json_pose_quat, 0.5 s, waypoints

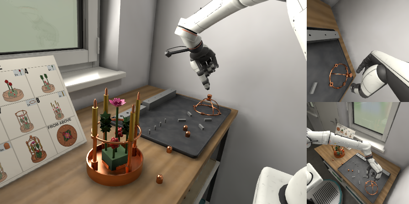R 486 -507 148, -50 -13 -86, 26 -96 -1, 27, tips 21 33 177, 21 99 179, 9 62 106, -14 57 94, -30 55 85. Base. Camera 228 486 412, 44 -82 -36, -86 -50 11
{"arm": {"position": [0.486, -0.507, 0.148], "rotation": [0.030, 0.955, 0.130, -0.265], "gripper": 0.027, "thumb": [0.021, 0.033, 0.177], "index": [0.021, 0.099, 0.179], "middle": [0.009, 0.062, 0.106], "ring": [-0.014, 0.057, 0.094], "little": [-0.030, 0.055, 0.085]}, "base": [0.000, 0.000, 0.000]}

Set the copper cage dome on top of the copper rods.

{"arm": {"position": [0.473, -0.540, 0.120], "rotation": [0.031, 0.958, 0.124, -0.259], "index": [0.021, 0.100, 0.178], "ring": [-0.014, 0.057, 0.093], "little": [-0.030, 0.056, 0.084]}}
